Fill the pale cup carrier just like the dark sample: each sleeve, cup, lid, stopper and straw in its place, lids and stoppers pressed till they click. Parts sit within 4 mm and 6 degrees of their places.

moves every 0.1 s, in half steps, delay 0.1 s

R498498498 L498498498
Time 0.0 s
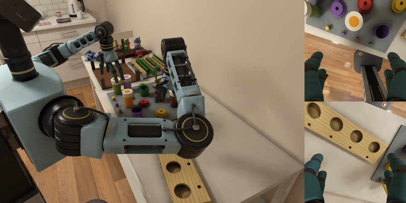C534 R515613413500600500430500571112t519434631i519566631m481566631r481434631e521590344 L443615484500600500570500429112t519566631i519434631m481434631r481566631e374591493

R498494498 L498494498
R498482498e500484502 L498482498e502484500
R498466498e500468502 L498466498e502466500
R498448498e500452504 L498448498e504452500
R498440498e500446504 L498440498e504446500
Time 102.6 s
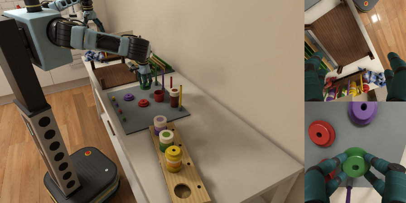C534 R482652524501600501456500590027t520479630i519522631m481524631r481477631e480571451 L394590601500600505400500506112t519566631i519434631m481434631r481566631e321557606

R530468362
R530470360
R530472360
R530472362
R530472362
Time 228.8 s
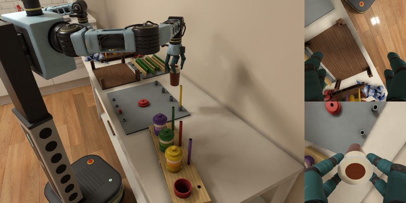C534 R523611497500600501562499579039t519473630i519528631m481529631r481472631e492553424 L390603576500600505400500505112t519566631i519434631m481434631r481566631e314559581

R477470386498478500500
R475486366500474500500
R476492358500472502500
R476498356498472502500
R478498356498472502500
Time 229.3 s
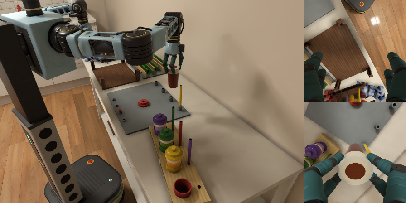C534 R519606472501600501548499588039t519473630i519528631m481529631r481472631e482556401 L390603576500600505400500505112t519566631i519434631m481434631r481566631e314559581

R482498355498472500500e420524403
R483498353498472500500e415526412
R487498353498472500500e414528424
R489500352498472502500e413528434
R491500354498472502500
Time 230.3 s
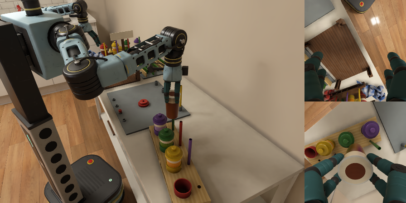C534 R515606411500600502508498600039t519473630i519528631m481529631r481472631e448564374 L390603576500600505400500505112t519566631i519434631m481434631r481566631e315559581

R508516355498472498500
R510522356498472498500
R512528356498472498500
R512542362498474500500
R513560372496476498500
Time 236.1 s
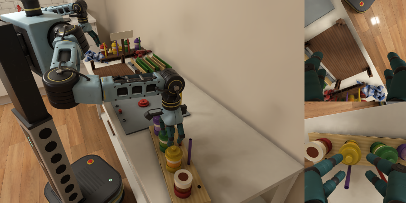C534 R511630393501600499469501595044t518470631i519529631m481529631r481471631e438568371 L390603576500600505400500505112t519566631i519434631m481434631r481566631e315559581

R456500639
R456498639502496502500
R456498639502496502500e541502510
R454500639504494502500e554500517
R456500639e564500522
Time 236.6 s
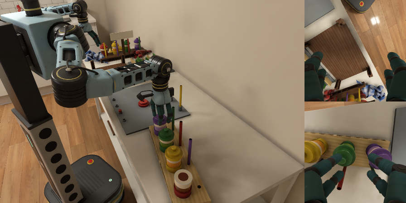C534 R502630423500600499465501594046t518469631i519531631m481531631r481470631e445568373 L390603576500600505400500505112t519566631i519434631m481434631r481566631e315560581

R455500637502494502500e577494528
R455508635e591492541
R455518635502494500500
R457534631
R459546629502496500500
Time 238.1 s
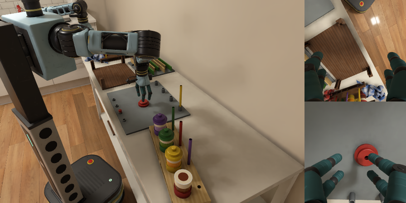C534 R479657501500600499457501590046t518469631i519531631m481531631r481469631e493563437 L390603577500600505400500505112t519566631i519434631m481434631r481566631e315559581

R489526527
hold
R498504502
hold
hold
hold
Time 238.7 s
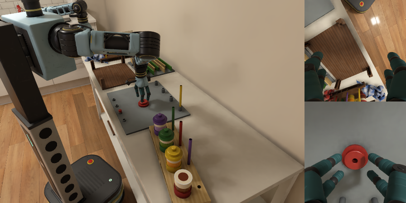C534 R478661505500600500456500590046t518469631i519531631m481531631r481469631e493565441 L390603576500600505400500505112t519566631i519434631m481434631r481566631e314559581

hold
hold
R502500498
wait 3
R498514498
R498530496t500505500i500495500m500495500r500505500
R498538496
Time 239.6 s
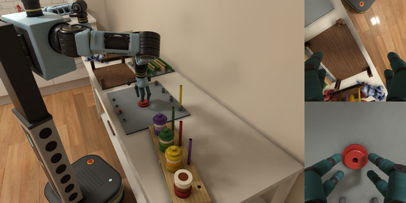C534 R478662504500600500456500590046t518469631i519531631m481531631r481469631e493566442 L390603576500600505400500505112t519566631i519434631m481434631r481566631e315559581

R500536498t500506500i500495500m500495500
R500522498t500506500i500495500m500495500r500505500
Rt500506500i500495500m500495500r500505500
Rt500501500i500495500m500501500
Rt500504499i500494499m500494499r500505499
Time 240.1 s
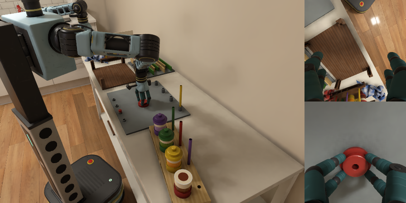C534 R478668504500600500456500590033t518476632i519525631m481526631r481475631e492568443 L390603576500600505400500505112t519566631i519434631m481434631r481566631e315559581

Rt500511496i500485495m500484495r500514495
Rt500517494i500477491m500475491r500523491
R500486498i500476491m500475491r500524491
R500470498i500477491
R500458500
R498458498
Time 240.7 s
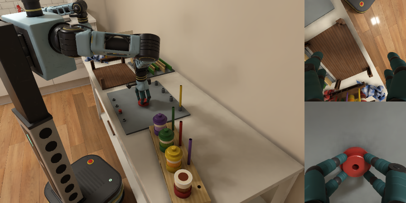C534 R478664504500600500456500590028t519478630i519523631m481523631r481477630e493567442 L390603576500600505400500505112t519566631i519434631m481434631r481566631e315559581

R498470498
hold
hold
hold
hold
R506488479e501490486
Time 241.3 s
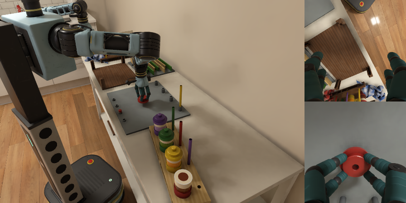C534 R478660504500600500456500590028t519478630i519523631m481523631r481477630e493565440 L390603576500600505400500505112t519566631i519434631m481434631r481566631e315559581

R512478457e502480458
R521462428
R527450405
R531442388
R532440380498500502500
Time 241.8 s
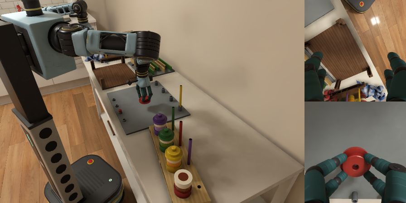C534 R483653490501600501456499590028t519478630i519523631m481523631r481477630e491560423 L390603576500600505400500505112t519566631i519434631m481434631r481566631e314559581

R534440378
R534440380
R534438380
R534438378
R534438378
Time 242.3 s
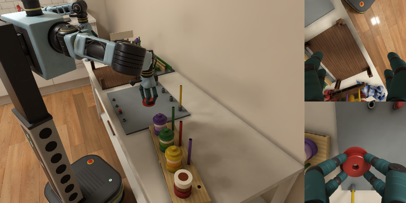C534 R490640464500600501456499590028t519478630i519523631m481523631r481477630e476560393 L390603576500600505400500505112t519566631i519434631m481434631r481566631e314559581

R534440376e394520408
R534450374e396520424
R535462372e399520438
R537478368e409514453
R539488365
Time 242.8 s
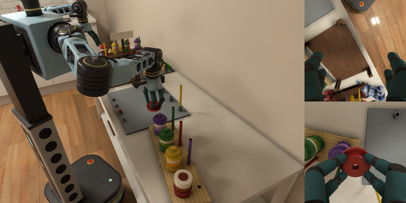C534 R498630438499600501456499590028t519478630i519523631m481523631r481477630e454564376 L390603576500600505400500505112t519566631i519434631m481434631r481566631e315559581

R539496363
R539498363e438500478
R539498363e450500485
R538498361e457504488
R538498361
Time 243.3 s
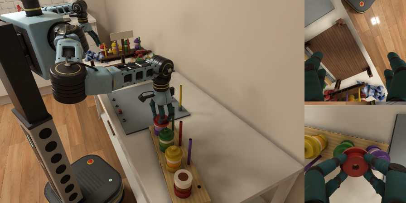C534 R506630410499600501456499590028t519478630i519523631m481523631r481477630e441565371 L390603576500600505400500505112t519566631i519434631m481434631r481566631e315559581

R538498361
R539498363
R539500363e500498500
R539502363e510500503
R537504366e521502506
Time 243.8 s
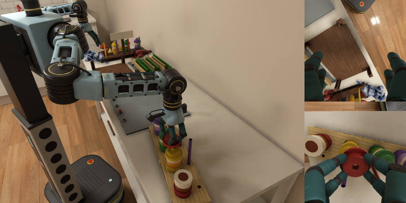C534 R514630382499600501456499590028t519478630i519523631m481523631r481477630e440564371 L390603576500600505400500505112t519566631i519434631m481434631r481566631e315559581

R536512374e529502509
R533518388e537506512
R523524413
R516524440
R509516467
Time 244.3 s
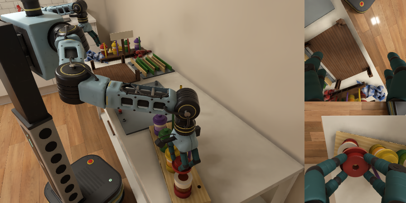C534 R521634360499600501456498590028t519478630i519523631m481523631r481477630e447566373 L390603576500600505400500505112t519566631i519434631m481434631r481566631e315559581

hold
hold
R498498498
hold
hold
hold
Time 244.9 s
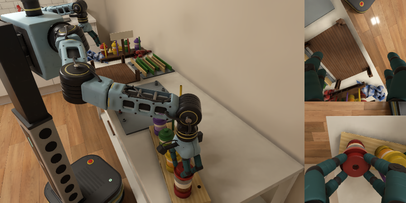C534 R521635358499600500456500590028t519478630i519523631m481523631r481477630e448566374 L390603576500600505400500505112t519566631i519434631m481434631r481566631e315559581

Ri501477491m501476491r501522492
R496498502
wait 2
Ri501477491m501476491r501522492
Ri501477491m501476491r501522492
Ri501477491m501476491r501522492
Ri501477491m501476491r501522492
R496506500i501477491m501476491r501522492
R496520498i501477491m501476491r501522492
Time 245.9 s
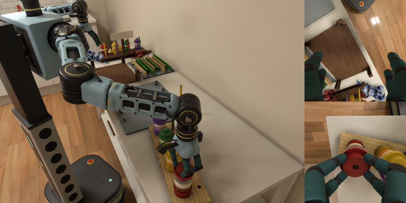C534 R521636359499600500456500590028t519478630i519523631m481523631r481477630e448566374 L390603576500600505400500505112t519566631i519434631m481434631r481566631e315559581

R496530498i501477491m501476491r501522492
R496532498i501477491m501476491r501522492
R496530500i501477491m501476491r501522492
R496528500i501477491m501476491r501522492
R498526500i501477491m501476491r501522492
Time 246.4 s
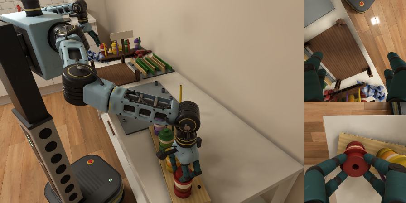C534 R521642358499600500456500590028t519478630i519523631m481523631r481477630e449568374 L390603576500600505400500505112t519566631i519434631m481434631r481566631e315559581

R498524500t499514496i501477491m501476491r501522492
R498518500i502477491m502476491r502522492
R498518500i502477491m502476491r502522492
R498512498t500515495m500477492
R498500498
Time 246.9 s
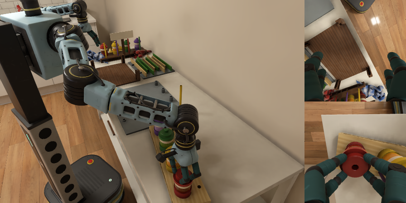C534 R521644359500600500456500590028t519478630i519522630m481523630r481477630e449568375 L390603577501600505400500505112t519566631i519434631m481434631r481566631e315559581

R498490498
R498482498
R498478500
R496480500
hold
